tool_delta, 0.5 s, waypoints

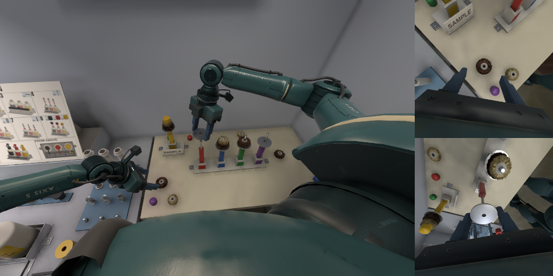R -24 391 391, -18 97 -17, 67 0 -75, 57. L -222 540 284, 36 88 32, 67 0 -75, 74. Base. Head -31 47. Camera 621, 0 73 68, 100 0 0

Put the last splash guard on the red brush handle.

R502500506500500500484 L500500500 B500500500
